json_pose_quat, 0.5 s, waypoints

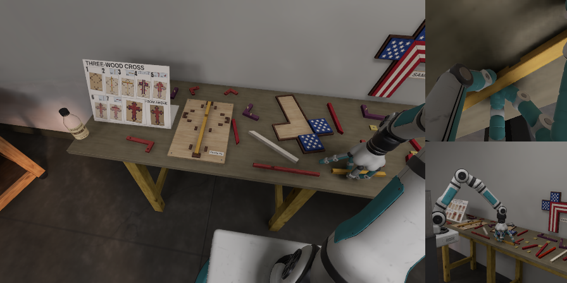R 472 -259 18, 0 0 -100, -100 -8 0, 10, tips 0 -13 146, 101 -32 139, 6 11 145, -6 11 145, -101 -33 139. Base. Camera 15 197 705, 60 9 -80, 15 -99 0
{"arm": {"position": [0.472, -0.259, 0.018], "rotation": [0.001, -0.735, 0.678, 0.002], "gripper": 0.010, "thumb": [0.000, -0.013, 0.146], "index": [0.101, -0.032, 0.139], "middle": [0.006, 0.011, 0.145], "ring": [-0.006, 0.011, 0.145], "little": [-0.101, -0.033, 0.139]}, "base": [0.000, 0.000, 0.000]}

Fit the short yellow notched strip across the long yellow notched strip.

{"arm": {"position": [0.472, -0.259, 0.028], "gripper": 0.014, "thumb": [0.000, 0.017, 0.122], "index": [0.090, -0.029, 0.145], "middle": [-0.006, -0.013, 0.126], "ring": [0.006, -0.013, 0.126], "little": [-0.100, -0.033, 0.140]}}
